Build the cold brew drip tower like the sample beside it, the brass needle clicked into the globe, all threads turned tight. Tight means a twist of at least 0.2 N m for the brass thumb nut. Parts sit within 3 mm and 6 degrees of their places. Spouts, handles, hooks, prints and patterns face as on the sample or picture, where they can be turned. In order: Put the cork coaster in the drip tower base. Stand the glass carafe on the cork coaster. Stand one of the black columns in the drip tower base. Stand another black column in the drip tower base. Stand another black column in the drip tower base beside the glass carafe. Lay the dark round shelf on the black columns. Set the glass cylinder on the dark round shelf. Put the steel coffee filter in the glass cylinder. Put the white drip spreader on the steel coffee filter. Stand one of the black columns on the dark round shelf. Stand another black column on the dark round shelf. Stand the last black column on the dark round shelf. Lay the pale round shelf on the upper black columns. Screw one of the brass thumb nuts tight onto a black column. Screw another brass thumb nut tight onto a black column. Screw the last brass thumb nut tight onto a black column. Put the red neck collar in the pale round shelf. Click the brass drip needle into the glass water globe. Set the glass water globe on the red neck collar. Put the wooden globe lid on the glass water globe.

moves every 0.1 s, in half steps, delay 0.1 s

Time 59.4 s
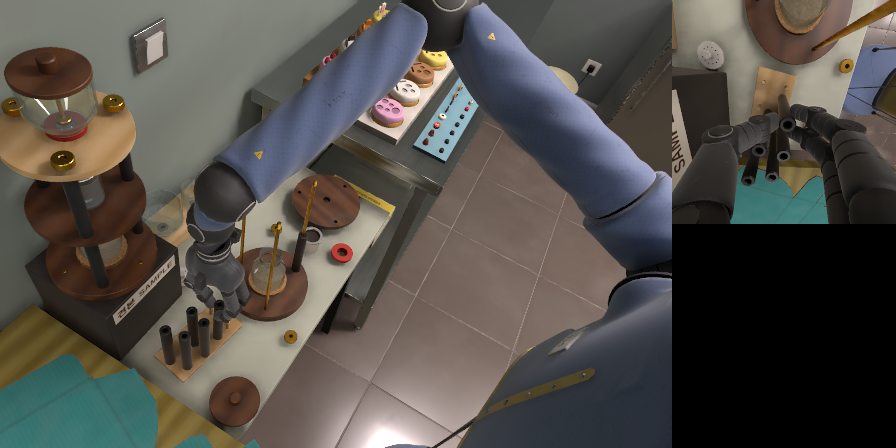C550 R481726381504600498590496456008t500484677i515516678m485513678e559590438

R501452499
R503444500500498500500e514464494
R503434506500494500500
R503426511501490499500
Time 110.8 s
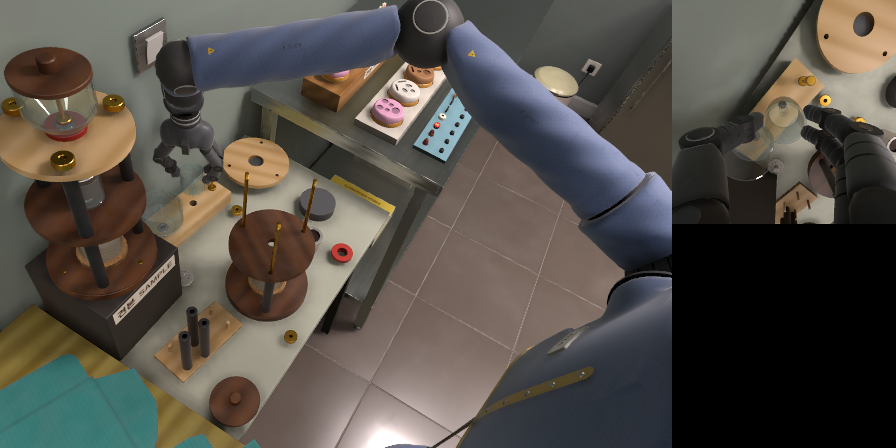C550 R456722465501599511600498506048t500463676i515534678m485534678e560604447

R528398474500504500500
R537400468500506500500
R538404464
R540408461500504497500e528442496
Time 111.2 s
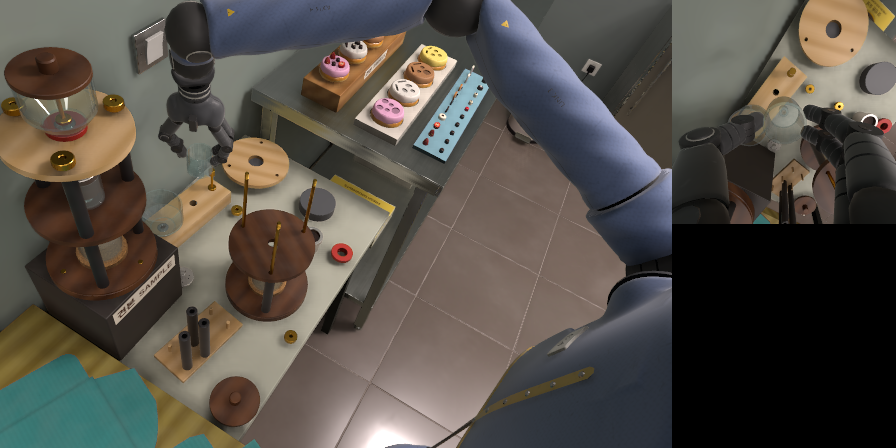C550 R462700459500599512600499503048t500463676i515534678m485534678e568589449

R545408459500506497500e530426484
R546408458499506499500e536420481
R549410455499504499500e537430485
R549412455499504499500e539430481
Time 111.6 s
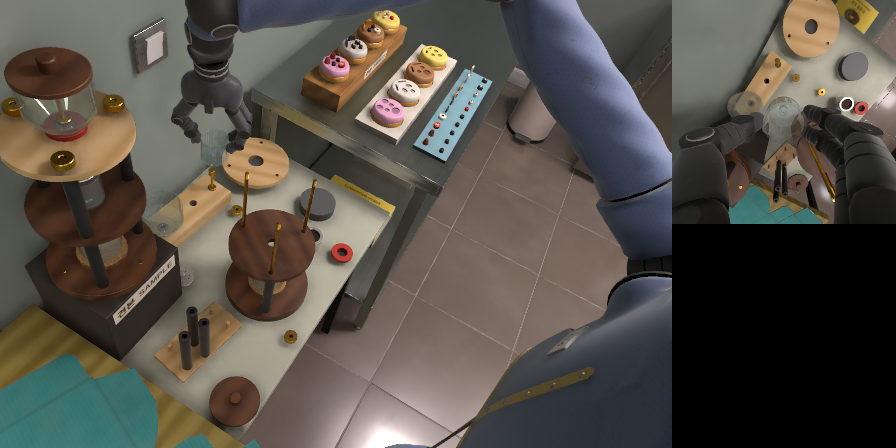C550 R472680450501599512600499499048t500463676i515534678m485534678e578572448

R550414456499506499500e540426474
R551414455500506497500e541436478
R553416451500504497500e543434474
R557424446499504499500e547430469
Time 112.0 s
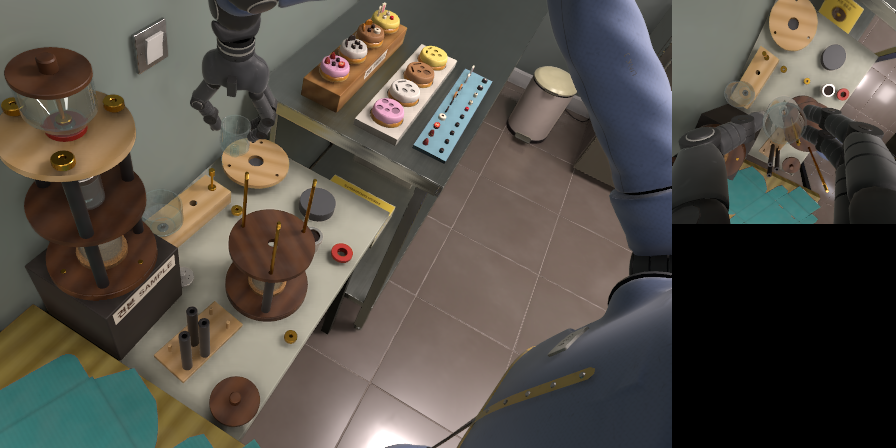C550 R485659439501599512600499496048t500463676i515534678m485534678e592551442

R561436442499506499500e549446482
R566470436499506499500e541472502
R566508433499506499500e531494517
R554548441e510518528
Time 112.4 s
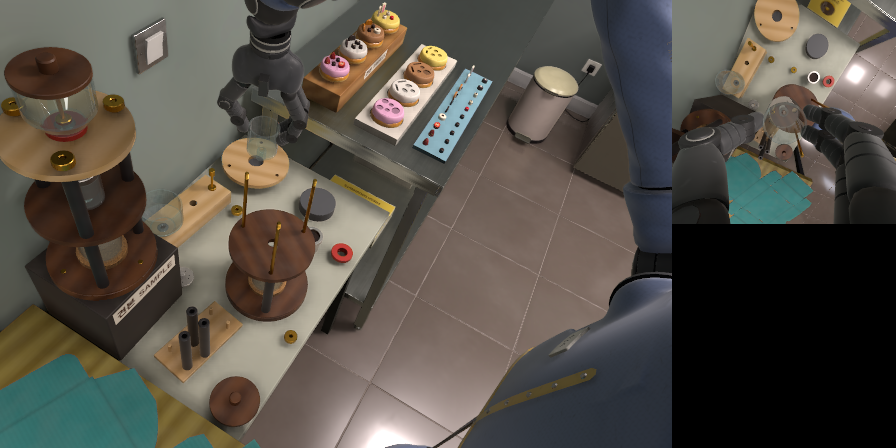C550 R499653426501599512600500491048t500463676i515534678m485534678e603542441

R539580451497504497500e492536533
R526594462
R518594471
R513592482500500500500
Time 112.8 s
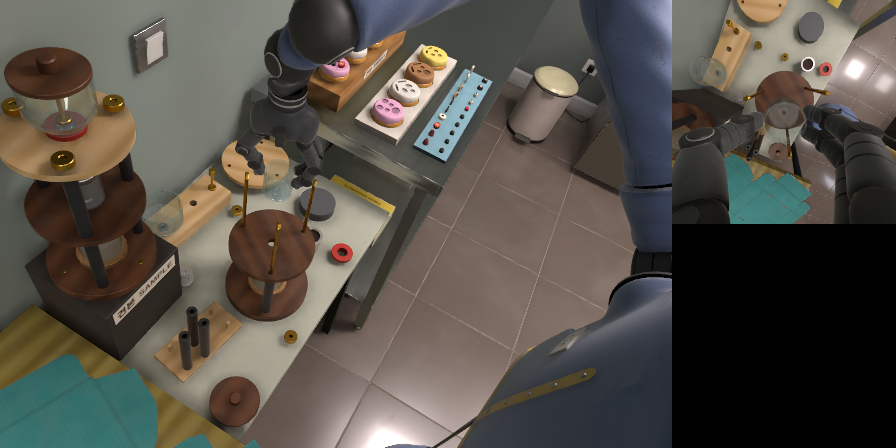C550 R505670419502599511599499490048t500463676i515534678m485534678e601548446

R507586490
R503582494e469562531
R501576496
R501558499
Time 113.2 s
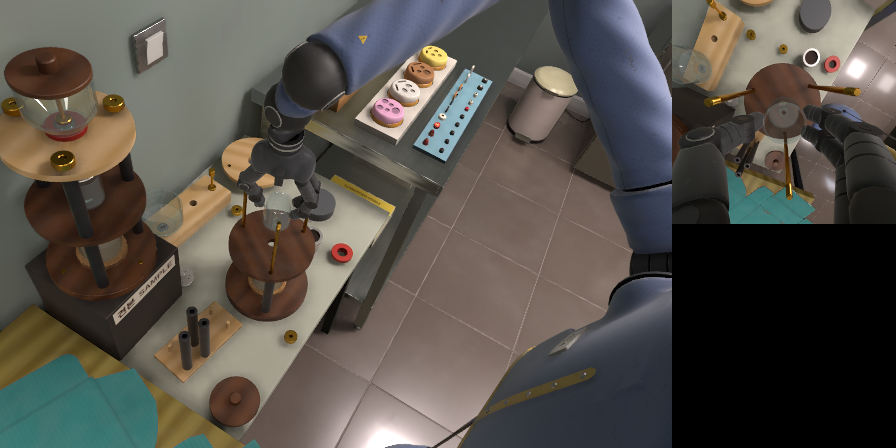C550 R506692417502599511599499490048t500463676i515534678m485534678e593563454

R500536497
R501516496
hold
R500496497
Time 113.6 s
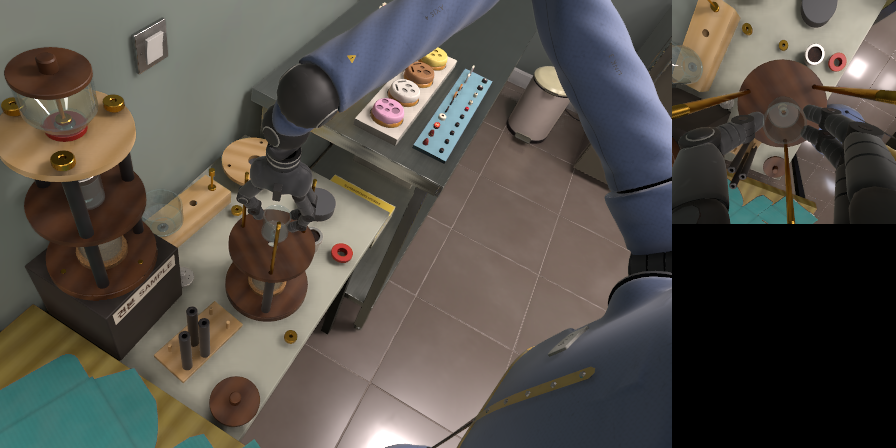C550 R506698417502599511599499490048t500463676i515534678m485534678e591566455

hold
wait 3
R500498497
hold
hold
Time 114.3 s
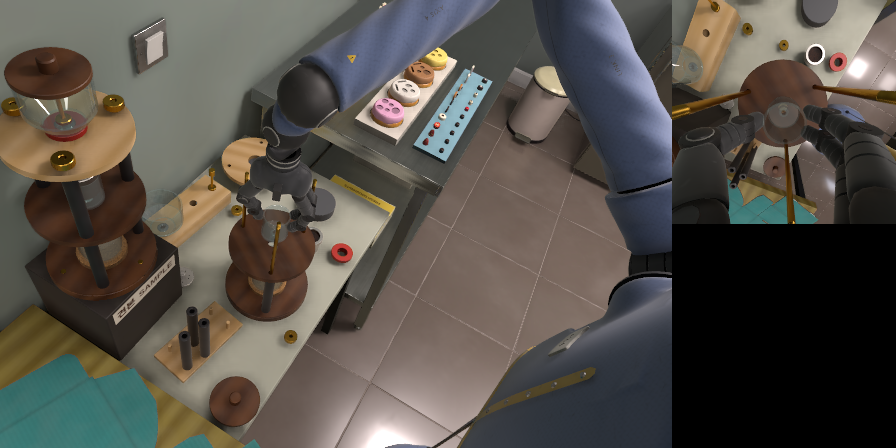C550 R506698417502599511599499490048t500463676i515534678m485534678e591566455

hold
R500504497
R500512497499500499500
R500514497
R500514497
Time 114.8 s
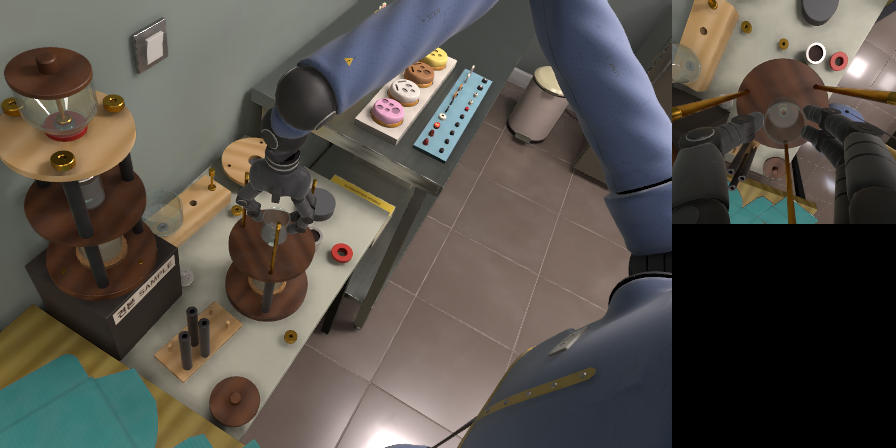C550 R506700417503599510599498490048t500463676i515534678m485534678e591567456

R500512497
R500512497
R501512496
R501512496
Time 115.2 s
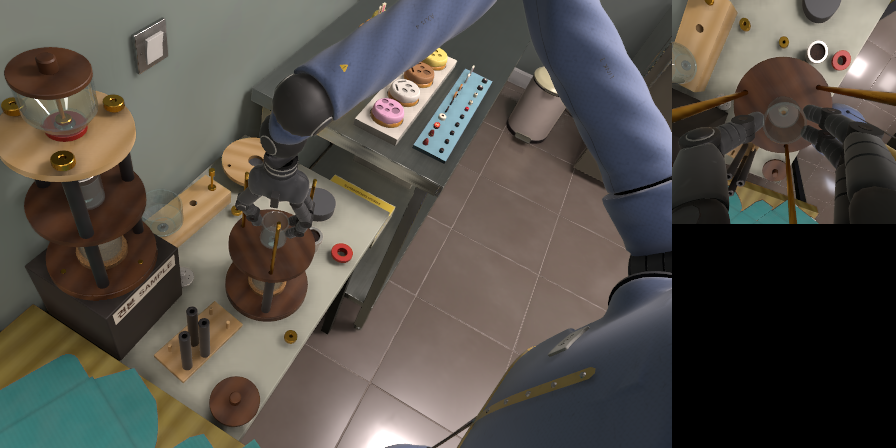C550 R506704417503599510599498490048t500463676i515534678m485534678e589570457

R500510497
R500508497
R501504496
hold
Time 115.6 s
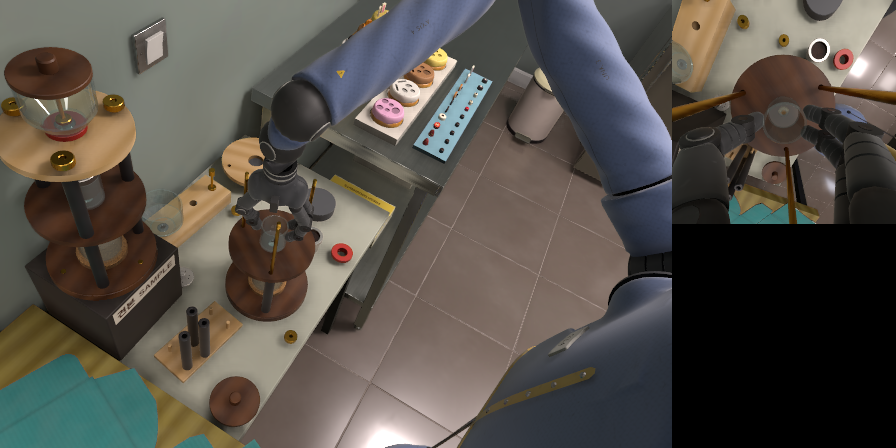C550 R506707417503599510599498490048t500463676i515534678m485534678e588572457

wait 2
Rt500506499i500496499m500496499
Rt500500501i500499500m500499500
Rt500498500i500502500m500502500
Rt500498500i500503500m500503500
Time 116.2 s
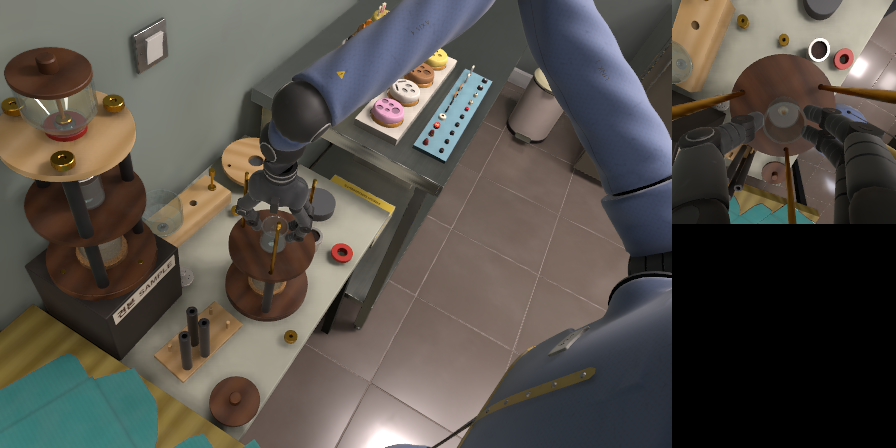C550 R506707417503599510599498490050t500462677i515534678m485535678e588572457

Rt500497499i500504500m500504500
Rt500496500i500506500m500505500
Rt500497500
Rm500503500
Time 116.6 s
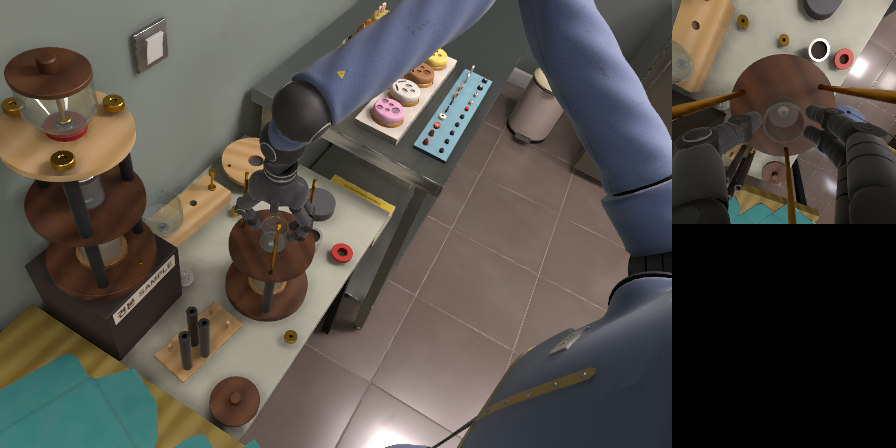C550 R506706417503599510599498490058t500459676i515538678m485539678e588572457

hold
hold
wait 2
R501480499t500497500i500503500m500503500
R500460497e510478492
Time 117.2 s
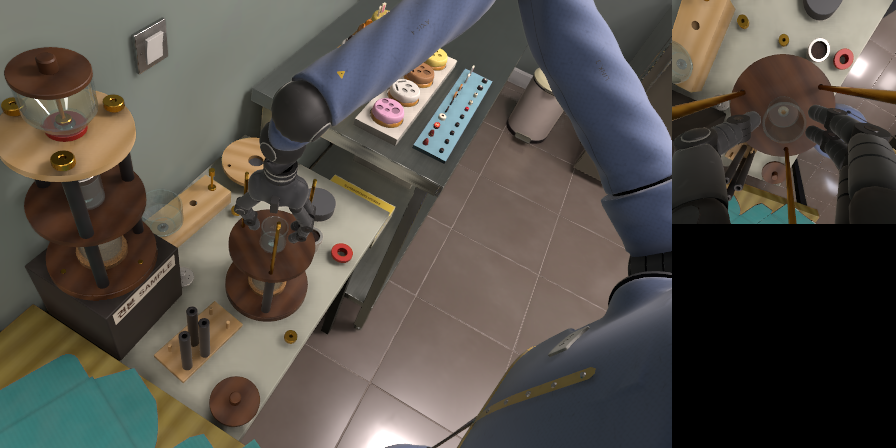C550 R506706417503599510599498490062t500457676i515541678m485541678e588572457

R500438497e515464486
R500420497e522458485
R500410497
R500408497
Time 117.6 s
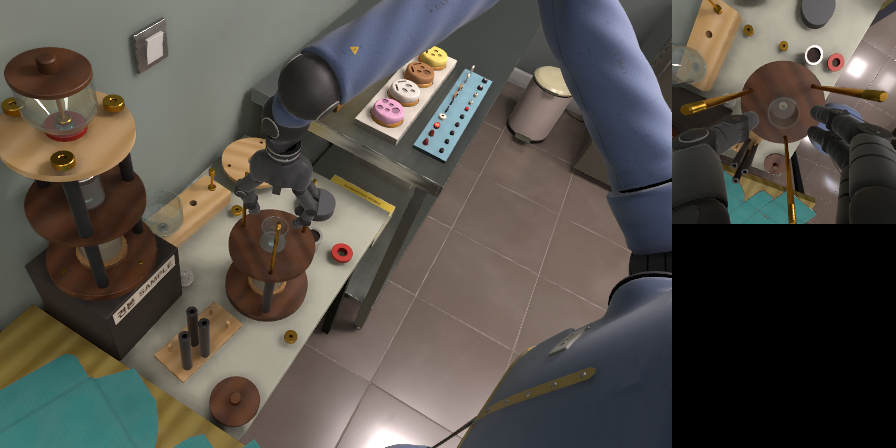C550 R506691417502599510599499490067t500455676i515544678m485544678e592564455

R498406496
R500410494e523456478
R516432503497500500500e535468497
R536458514493500502500
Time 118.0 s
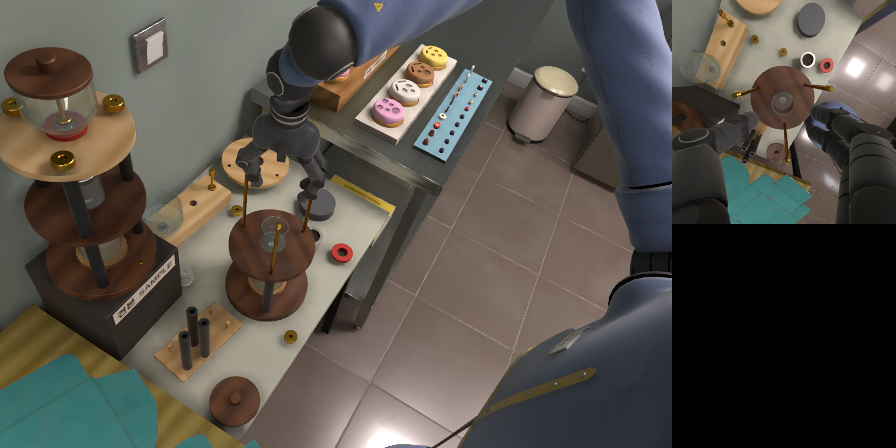C550 R507670417502600509599499490067t500455676i515544678m485544678e602552451

R561486534492500500500
R576508550492500500500
R575530554493500502500e580530561
R566548552496500502500e567536555
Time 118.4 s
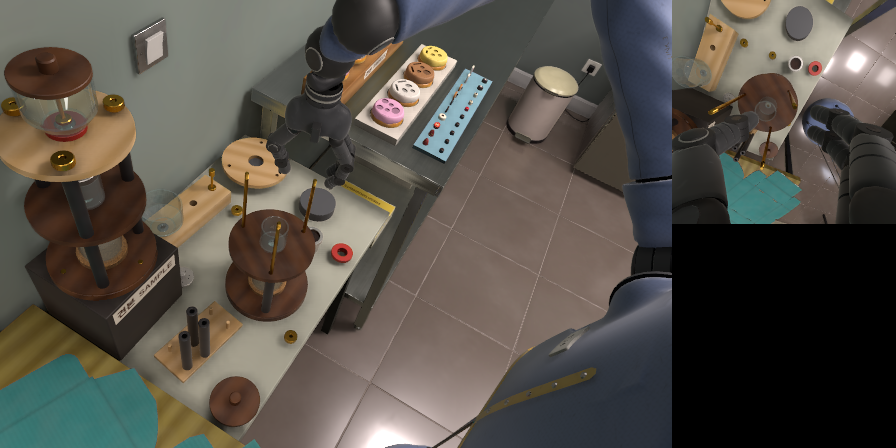C550 R520671426501600504599500490067t500455676i515544678m485544678e615553460

R549566544497500500500e544544550
R536580538497500500500e525552547
R524590536e509558543
R514592532e499560537
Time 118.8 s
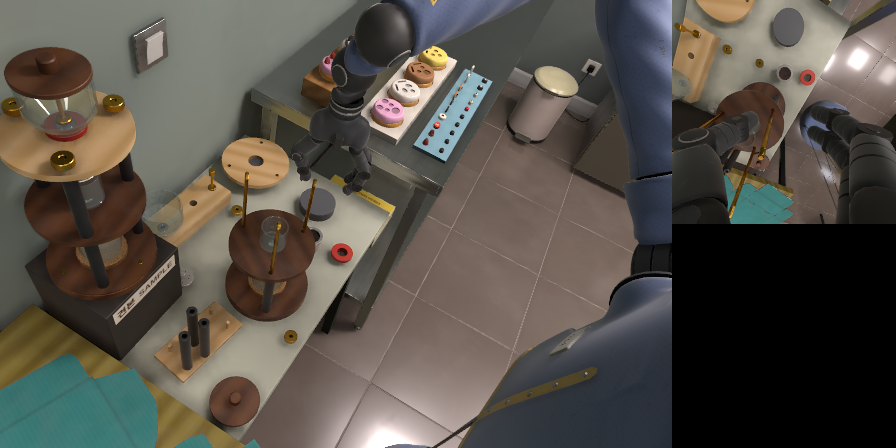C550 R531687436500600501599500490067t500455676i515544678m485544678e626562471

R508594526500500500500e490560532
R504594522e486560528
R500594521e480560525
R498596520e479562524
